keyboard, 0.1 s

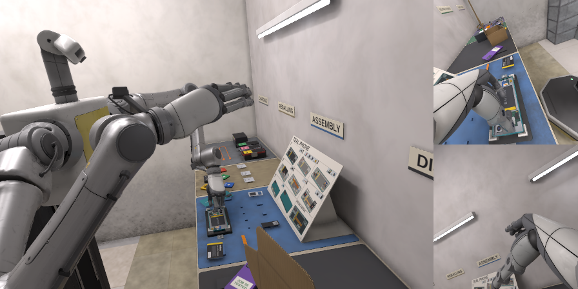R -5 76 555, 36 24 90, 88 -41 -24, 104, tips 9 -10 133, 25 112 135, 7 113 135, -11 113 131. L -93 577 990, -21 98 0, -33 -7 94, 19, tips 16 -26 122, 17 -76 124, 7 -47 80, -11 -44 71. Base. Camera 628, -4 28 96, 99 13 0

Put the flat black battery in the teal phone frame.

L> d1 r3 s11 q4 z13 thumb 0 1 2 index 0 -2 2
